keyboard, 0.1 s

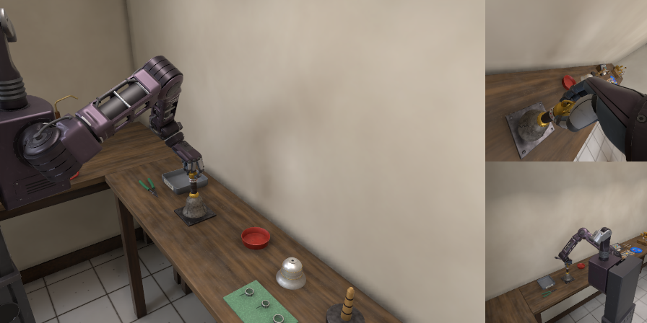R -158 606 1093, 0 100 0, 90 0 -43, 21, tips 13 22 104, 20 56 106, 5 55 105, -8 34 52, -17 33 47. Base. Camera 768, 1 46 89, 100 -1 0

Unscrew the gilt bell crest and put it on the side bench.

> q11 x15 thumb 0 3 -2 index 0 -2 -1 middle 0 -1 -1 ring 0 0 -1
